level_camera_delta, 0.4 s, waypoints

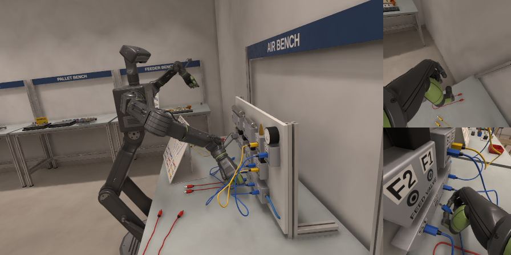R 172 505 891, 52 86 4, -1 5 -100, 2, tips 18 34 106, 19 58 108, 6 44 66, -10 42 59, -21 40 53. L 38 143 1777, 57 73 -38, -19 -34 -92, 14, tips 17 -27 106, 18 -67 108, 6 -43 74, -9 -41 66, -22 -39 60. Base. Camera 554, -3 25 97, 99 11 0

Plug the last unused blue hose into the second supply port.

R506504500500500500498t500503498i501496498m500500500r499501499l500500500 L500500500500500500499t500500501i500500500m500500500r500500500l500500500 B500500500
